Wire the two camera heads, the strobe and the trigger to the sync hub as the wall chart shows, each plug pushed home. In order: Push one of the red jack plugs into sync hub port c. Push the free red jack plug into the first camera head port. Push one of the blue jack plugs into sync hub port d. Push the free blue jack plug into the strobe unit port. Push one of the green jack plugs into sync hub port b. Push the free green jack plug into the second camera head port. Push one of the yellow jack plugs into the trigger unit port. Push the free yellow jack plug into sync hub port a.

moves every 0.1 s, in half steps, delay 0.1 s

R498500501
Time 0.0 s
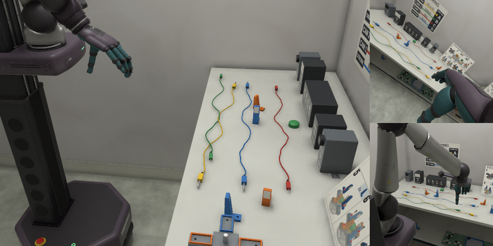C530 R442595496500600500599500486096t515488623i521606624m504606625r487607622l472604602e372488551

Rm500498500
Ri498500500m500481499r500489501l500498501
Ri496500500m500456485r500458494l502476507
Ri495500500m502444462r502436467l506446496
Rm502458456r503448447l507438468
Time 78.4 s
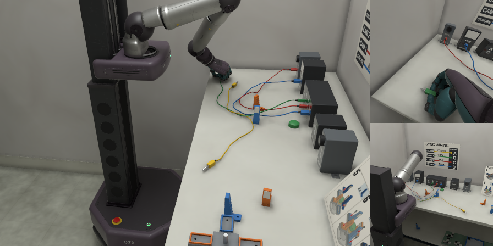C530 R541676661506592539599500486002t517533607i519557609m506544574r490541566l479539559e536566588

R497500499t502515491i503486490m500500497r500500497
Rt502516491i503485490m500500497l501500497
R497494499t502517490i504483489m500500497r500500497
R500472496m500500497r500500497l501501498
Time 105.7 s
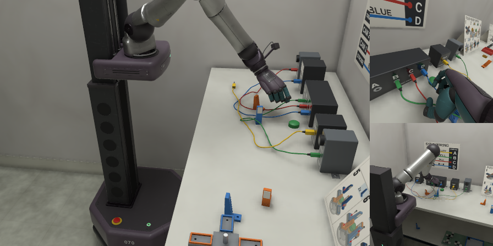C530 R589657564536592516544499410016t517525607i517569608m506544574r490540566l479539559e507545548

R456504603500450500500e493498495
R453506603500452500500e495504491
R449508603502452499500
R446510602503450501500
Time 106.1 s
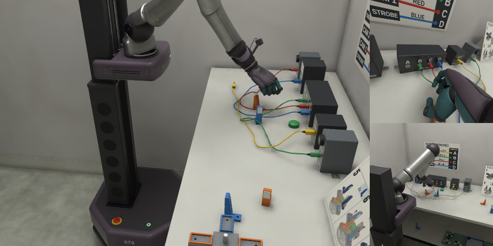C530 R582658582529592525567499426016t517525607i517569608m506544574r490540566l479539559e506544548

R442512602501450502500
R436514605500450500500
R430518606500450500500
R426522606500452500500e521536493
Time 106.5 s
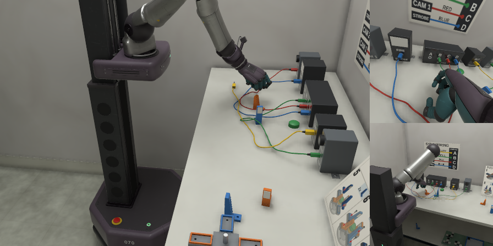C530 R572660599521592533585499448016t517525607i517569608m506544574r490540566l479539559e507546548

R421524606500454500500e529542495
R421524606502456499500e536544503
R431520592502464499500e535538511
R448516567502474499500e529530512
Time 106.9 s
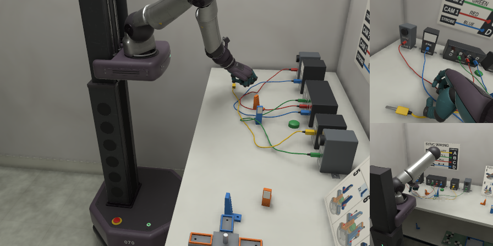C530 R560664617511592537596499472016t517525607i517569608m506544574r490540566l479539559e511552547

R466510541500484500500e519520510
R480506522
R491502512
hold
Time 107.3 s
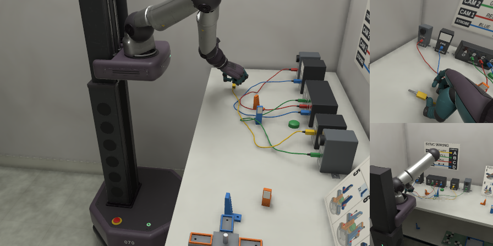C530 R553666626507592538599499484016t517525607i517569608m506544574r490540566l479539559e515555549

hold
hold
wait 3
R498500496
hold
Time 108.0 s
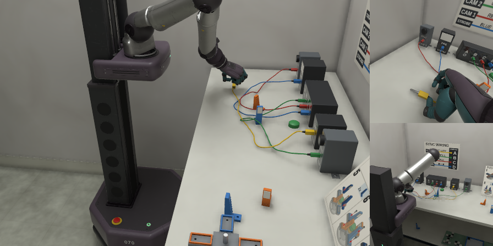C530 R552666627507592538599499484016t517525607i517569608m506544574r490540566l479539559e516556550

hold
hold
hold
R500506509
R503516519501500502500
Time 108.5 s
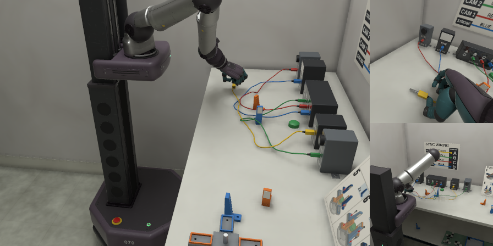C530 R552667627507592538599499484016t517525607i517569608m506544574r490540566l479539559e516556549

R504528525
R503536523
R501536515
R499534507t501505500i500495500
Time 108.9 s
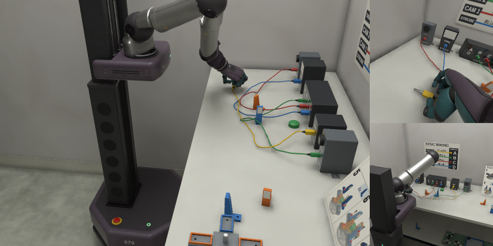C530 R553671630506592538599500484016t517525607i517569608m506544574r490540566l479539559e520560551

R498524501
R497514499502500499500i501495500
Ri501495500
Rt500501500i501495500
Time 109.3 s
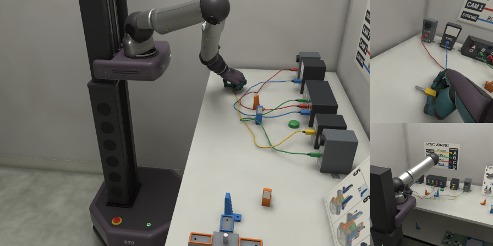C530 R553675631506592539599500484009t518530607i518564608m506544574r490540566l479539559e522565552

Rt500501500i500495500
Rt500503500i500495500
Rt500504500i500495500
Rt500502498i500497498
Rt501508495i502491494m500500498r500500498l500500498
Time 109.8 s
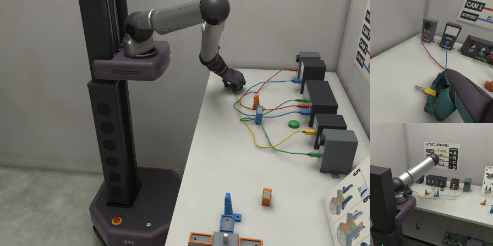C530 R553675631506592539599500484005t518532607i518558609m506544574r490540566l479539559e522566551

Rt502515492i503486490m500500497r500500497
Rt502517491i504484489m500500497l501500497
R498486501t501518491i503482489m500500497r500500497
R498462501500502500500i503482489m500500497r500500497l501501498
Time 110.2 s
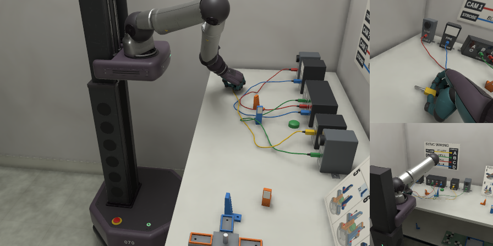C530 R553675631506592539599500484003t518533606i519558608m507544572r490540564l479539557e522566551

R496430505499510498500m500500497l500500498e481434515
R489400513498520496500t502518490m500500497r500500497l500500498e476410531
R479386525497530495500e480404552
R467388540499536494500m500500497r500501497l500501498
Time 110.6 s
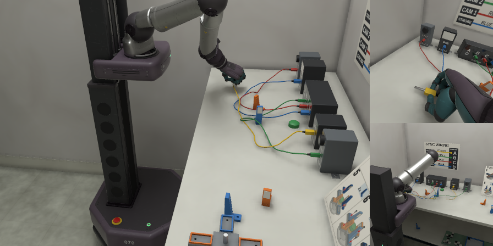C530 R553666632509592538598499479003t517533607i519558609m507544568r490540561l479540555e519557553

R467408552499538494500
R472434558497536495500m500500497r500501498l500501498
R500460555497536495500
R537480544495538496500
